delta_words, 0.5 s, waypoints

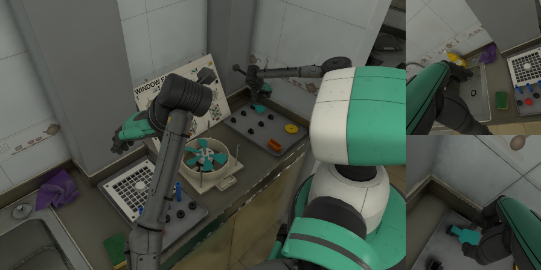R 255 869 1164, -6 100 4, 72 1 70, 13, tips 15 27 124, 15 66 126, 7 44 74, -10 40 66, -22 39 60. L -108 472 446, 0 100 0, 87 0 -49, 96, tips 15 12 123, 21 -106 124, 4 -106 125, -13 -107 122, -28 -104 102. Base. Camera 1719, 0 69 73, 100 -1 0

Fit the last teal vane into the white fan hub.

R right 8 down 9 away 13 tipaway 1 cw 1 close 1t500500500i500500500m500500500r500500500l500500499 L right 0 B500500500
